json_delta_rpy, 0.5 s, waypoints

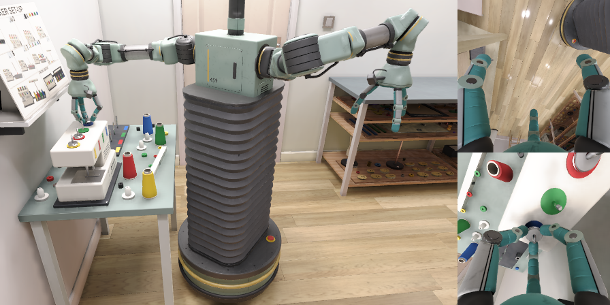R 456 -378 237, 1 0 -100, 64 -77 1, 24, tips 0 -19 146, 18 10 146, -17 9 146. L 164 587 378, 0 0 -100, 0 -100 0, 142, tips 0 82 147, 71 -41 147, -71 -41 147. Base. Camera 1150 662 698, -76 -46 -46, -53 85 3

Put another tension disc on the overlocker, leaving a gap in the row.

{"right": {"position": {"x": -0.4, "y": 0.2, "z": -13.5}, "rotation": {"roll": 0.0, "pitch": 0.0, "yaw": -0.2}, "grip": 0.06, "thumb": {"thumb_x": -1.0, "thumb_y": 4.8, "thumb_z": -1.8}, "index": {"index_x": -5.2, "index_y": -2.7, "index_z": -2.0}, "middle": {"middle_x": 6.2, "middle_y": -4.8, "middle_z": -3.0}}, "left": {"position": {"x": 0.1, "y": 0.2, "z": -0.1}, "rotation": {"roll": -0.1, "pitch": 0.0, "yaw": 0.0}}, "base": {"forward": -0.1, "left": 0.0, "turn_left": 0.0}}
